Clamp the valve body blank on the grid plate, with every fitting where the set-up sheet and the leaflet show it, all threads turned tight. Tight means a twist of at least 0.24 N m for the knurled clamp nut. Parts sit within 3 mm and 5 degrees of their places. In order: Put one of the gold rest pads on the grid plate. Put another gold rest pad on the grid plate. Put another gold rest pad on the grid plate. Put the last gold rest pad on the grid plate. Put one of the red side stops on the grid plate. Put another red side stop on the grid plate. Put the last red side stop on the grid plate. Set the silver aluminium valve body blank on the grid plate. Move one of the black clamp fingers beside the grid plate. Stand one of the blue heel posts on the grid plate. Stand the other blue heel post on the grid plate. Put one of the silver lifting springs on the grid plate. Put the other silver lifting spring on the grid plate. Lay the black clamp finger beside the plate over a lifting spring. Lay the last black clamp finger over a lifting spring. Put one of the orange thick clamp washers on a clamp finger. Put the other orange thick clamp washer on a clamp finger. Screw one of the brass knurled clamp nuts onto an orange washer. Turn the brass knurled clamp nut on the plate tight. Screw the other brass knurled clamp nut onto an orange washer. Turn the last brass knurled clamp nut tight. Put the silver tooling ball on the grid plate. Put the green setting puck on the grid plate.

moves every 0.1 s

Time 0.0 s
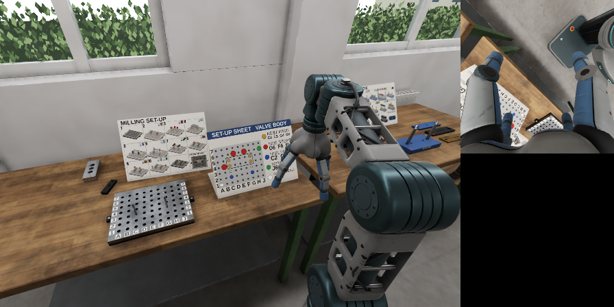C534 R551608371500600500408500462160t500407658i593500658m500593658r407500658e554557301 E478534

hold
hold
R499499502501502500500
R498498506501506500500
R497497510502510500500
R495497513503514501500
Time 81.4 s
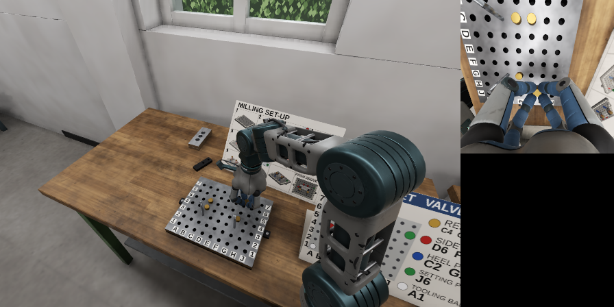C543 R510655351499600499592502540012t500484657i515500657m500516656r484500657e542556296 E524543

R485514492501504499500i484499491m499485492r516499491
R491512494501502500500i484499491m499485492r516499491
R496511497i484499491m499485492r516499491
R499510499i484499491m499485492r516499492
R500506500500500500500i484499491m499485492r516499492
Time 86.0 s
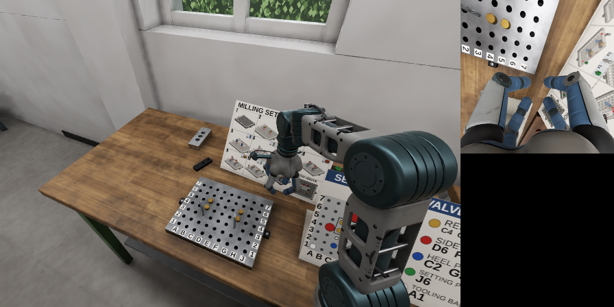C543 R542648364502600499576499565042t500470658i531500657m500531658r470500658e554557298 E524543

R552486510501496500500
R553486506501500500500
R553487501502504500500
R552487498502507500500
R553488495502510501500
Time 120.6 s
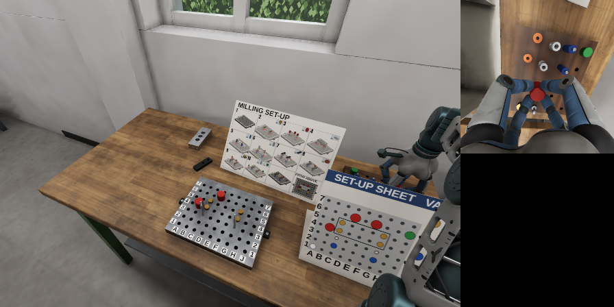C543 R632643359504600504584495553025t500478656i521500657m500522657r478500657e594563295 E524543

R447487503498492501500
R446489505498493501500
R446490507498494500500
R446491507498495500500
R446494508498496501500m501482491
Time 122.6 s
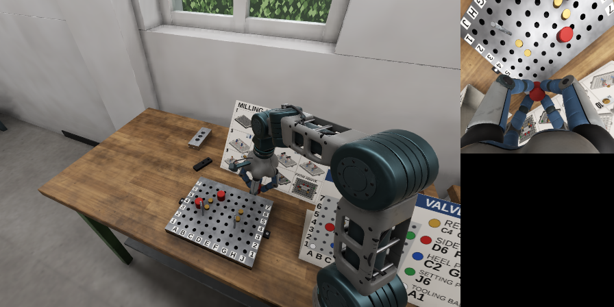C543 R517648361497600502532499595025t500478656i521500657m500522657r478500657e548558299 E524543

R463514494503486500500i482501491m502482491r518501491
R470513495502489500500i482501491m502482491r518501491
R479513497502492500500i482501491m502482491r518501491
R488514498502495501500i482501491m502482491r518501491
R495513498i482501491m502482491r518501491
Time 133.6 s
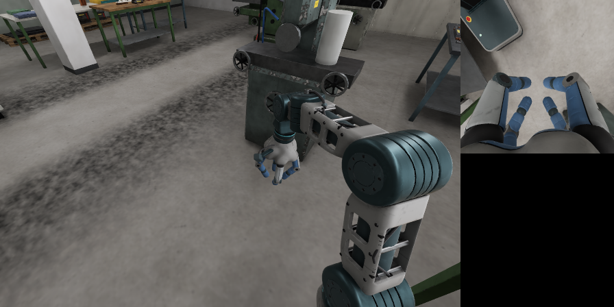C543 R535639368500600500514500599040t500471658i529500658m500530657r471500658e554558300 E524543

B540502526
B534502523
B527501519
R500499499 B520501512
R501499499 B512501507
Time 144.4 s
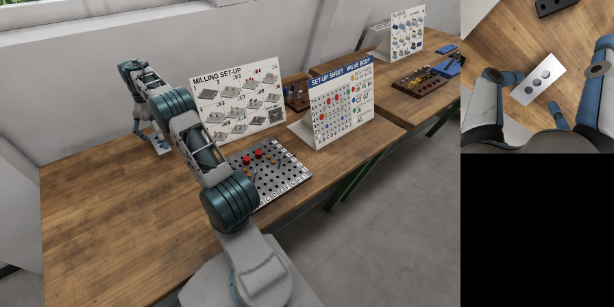C548 R419654409504600494417500444074t500454657i624500638m500547658r376500638e460585357 E469549

hold
hold
R500507500
R500514499
R500517500
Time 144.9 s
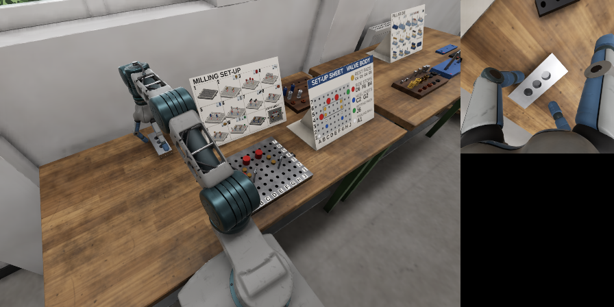C548 R419657409504600494417500444074t500454657i624500638m500547658r376500638e460586357 E469549

R501516500
R501516500500501500500
R500515499t500505500m500494500
R500511499
R500507500t500505500m500494500
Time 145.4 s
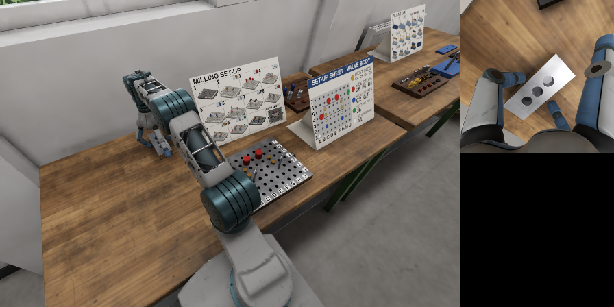C548 R419665409505600494416500445066t500458657i624500638m500543658r376500638e460587357 E469549

R500503500t500505500m500494500
Rt500505500m500494500
Rt500505500m500494500
Rt500505500m500498500
Rt500507498i498500502m500487496r501500501
Rt500515494i495500505m500475490r504500504
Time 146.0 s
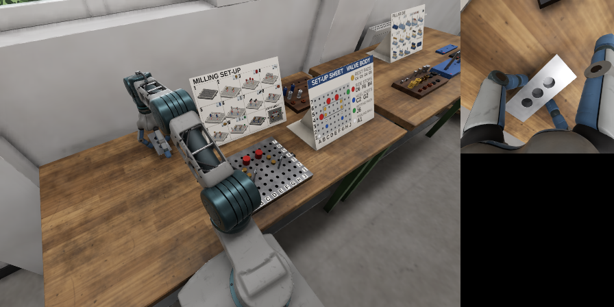C548 R419666409504600494416500445054t500464658i624500638m500537658r376500638e460587358 E469549

Rt500522490i493500506m500465483r507500506
Ri493500506r507500506
Rt500522491i493500505m500466483r507500505
Ri493500505r507500505
Ri493500505r507500505
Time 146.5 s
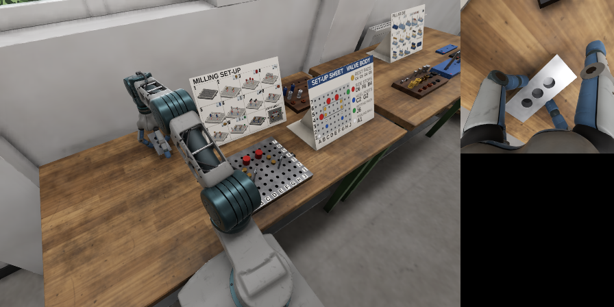C548 R419666409504600494416500445051t500465657i613500647m500535657r386500647e460587358 E469549

Ri493500505r507500505
Ri493500505r507500505
hold
Ri499500501
Ri503500498r499500499
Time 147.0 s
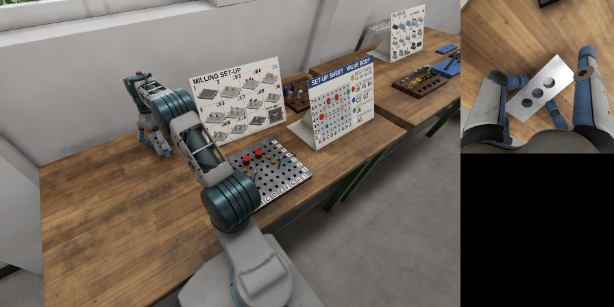C548 R419666409504600494416500445051t500465657i606500653m500535657r395500653e460587358 E469549

hold
hold
R499491500r502500501
R500484499r504500502
R505479494501502500500
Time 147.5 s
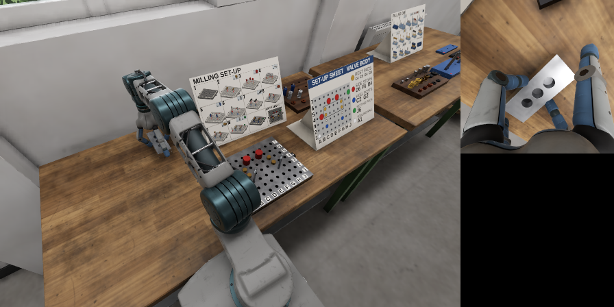C548 R419663409504600494417500445052t500465657i609500651m500535657r395500652e460586357 E469549

R511476489501505500500m500465483r504500502
R519475481503510501500r504500502
R527478473504513501500
R533480468503516501500r504500502
R535480468503517502500
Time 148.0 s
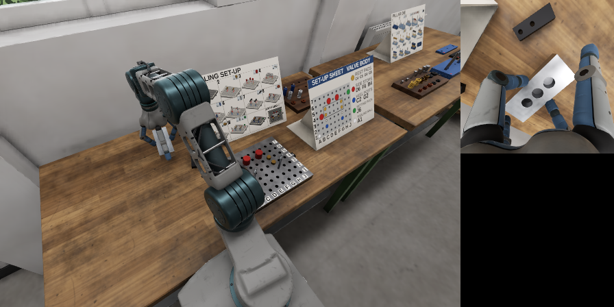C548 R430653398502600499407501462051t500465657i609500651m500535658r400500655e472567345 E469549

R536481471502518501500
R536482474501519500500
R536484478500519500500
R537484481500518500500e531487479
R539485485499518499500
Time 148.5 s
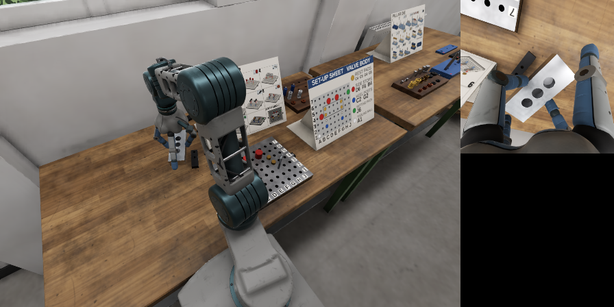C548 R449645385500600502400500495051t500465657i609500651m500535658r402500656e490555330 E469549

R540487488499519499500
R540490490499519499500
R542492491500519499500
R545494492501518500500
R546497493501518501500
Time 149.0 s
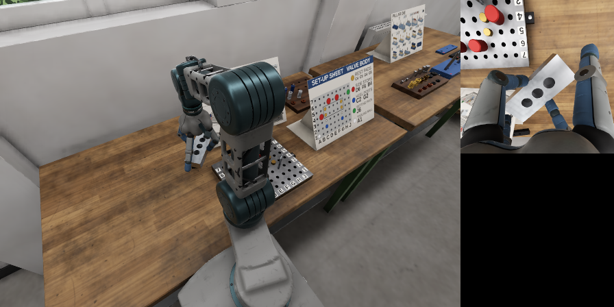C548 R469641379501600502404501527051t500465657i609500651m500535658r402500656e504552318 E469549

R548499494501518501500
R549500495500518501500
R550501496499518502500
R551501497499518502500
R551501497498518502500
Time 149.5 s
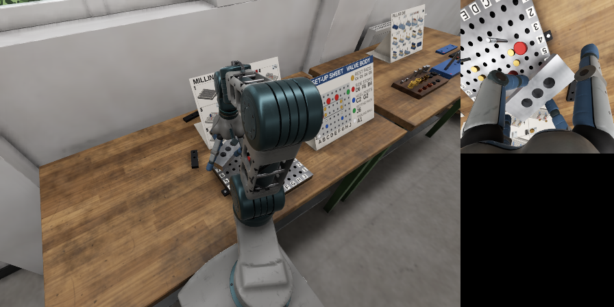C548 R498643377498600503420497560051t500465657i609500651m500535658r402500656e515552309 E469549

R549501497497518502500
R545502497496516502500
R540503498496514501500
R534503499497512501500
R528504499497510501500
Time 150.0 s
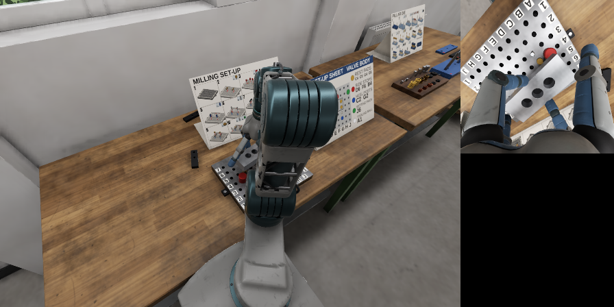C548 R520645375495600498440499580051t500465657i609500651m500535658r402500656e521552310 E469549

R519507499498507500500
R511509499499504500500
R504509499
R502508500
R500504500
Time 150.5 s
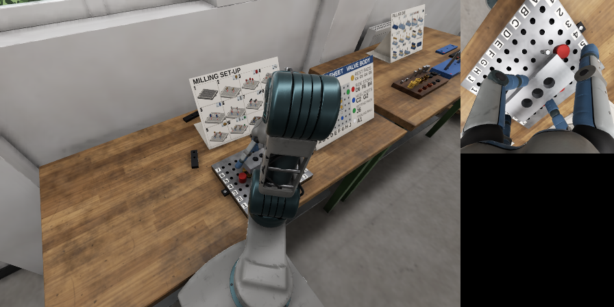C548 R526650375494600496446500584051t500465657i609500651m500535658r402500656e523552314 E469549

hold
hold
hold
hold
R500499499
R500500498
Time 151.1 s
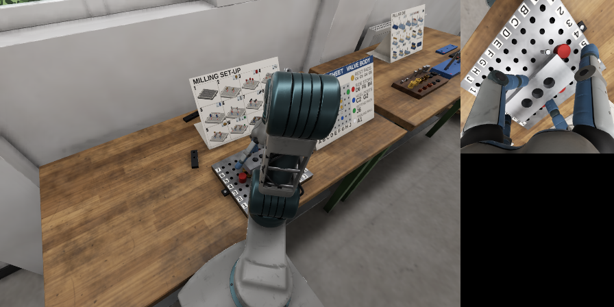C548 R526651375494600496446500584051t500465657i609500651m500535658r402500656e523552314 E469549

R500502499
R500503500
R500503500
R500503499
R500503499
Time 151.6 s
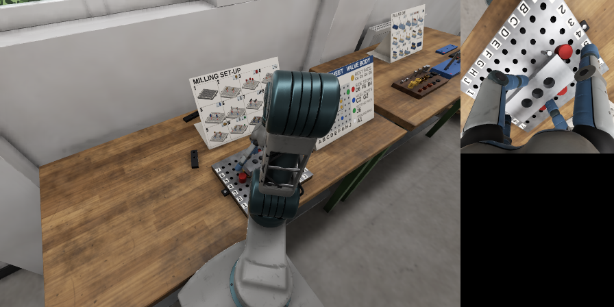C548 R526653375494600496446500584051t500465657i609500651m500535658r402500656e523552316 E469549

R500504500
R500504500
R500503500
R499502500
R498501500
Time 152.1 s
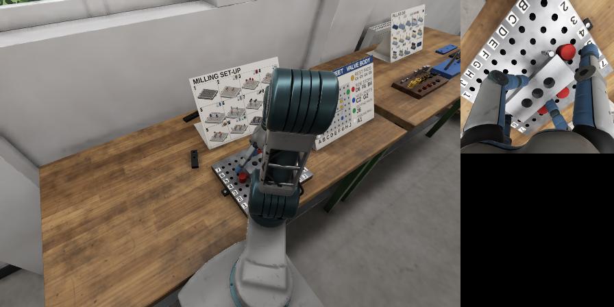C548 R526656375494600496446500584051t500465657i609500651m500535658r402500656e523552317 E469549

R498500500
R498499500
R499499500
R499500500
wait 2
R500498500
hold
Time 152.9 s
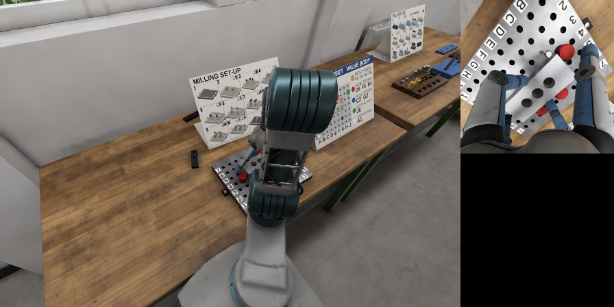C548 R525657375494600496446500584052t500465657i609500651m500535657r402500656e523552318 E469549

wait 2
R500500500t500513495m500478491
R500501500t500502499m500496499
R500501500t500498500m500502500
Rt500497500m500504500
Rt500495500i503500498m500506500r495500498
Rt500494501i507500495m500506500r485500491
Rt500497501m500503500r485500491
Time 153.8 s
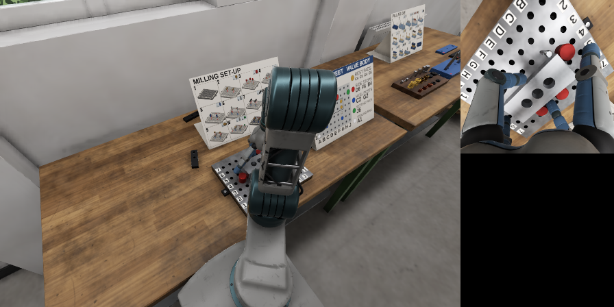C548 R525657375494600496446500584064t500459657i611500649m500542658r396500653e523552318 E469549

Ri506500495r487500491
Ri506500495r487500490
Ri507500494r490500492
R500497500i507500494r493500494
R500491500r496500497
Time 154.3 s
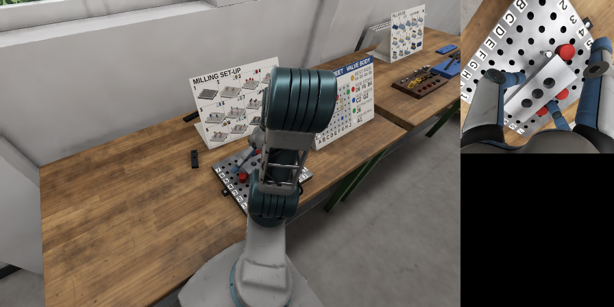C548 R525657375494600496446500584066t500458658i621500641m500543658r378500640e523552318 E469549

R499485500
R498481502
R496479506i501500499
R492481511
R489484515
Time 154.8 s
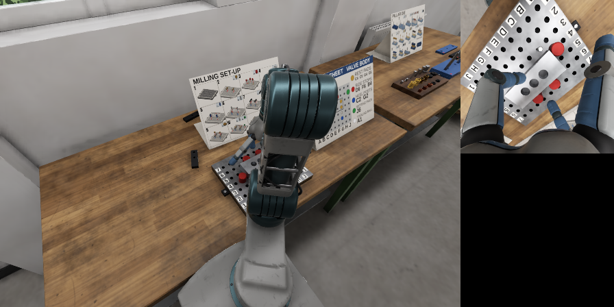C548 R524648377494600496446500584066t500458658i624500638m500543658r376500638e521552315 E469549

R488487516
R490490513
R493495509
R496500507
R498505504
